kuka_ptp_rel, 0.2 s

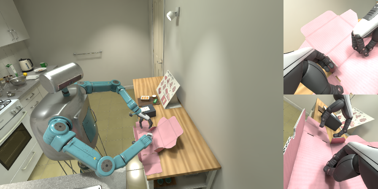R joints 55 27 -63 73 80 -45 -34, 544 -69 16, 5 15 -99, 46 88 16, 0, tips 13 47 122, 21 48 124, 5 48 123. L joints 78 33 -97 94 44 -45 73, 536 66 57, -5 -25 -97, -98 21 -1, 50, tips 15 -14 124, 21 -79 125, 4 -79 126. Torso joints 361. Base. Camera 454 -798 911, 7 85 -52, 99 -12 -6

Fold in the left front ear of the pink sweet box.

R: PTP_REL {A1 0.01, A2 0.02, A3 -0.05, A4 0.16, A5 -0.16, A6 0.01, A7 0.22}
R: GRIP(0.3)
L: PTP_REL {A1 -1.89, A2 4.76, A3 2.57, A4 3.45, A5 -3.36, A6 -1.17, A7 6.06}
L: GRIP(50.1)
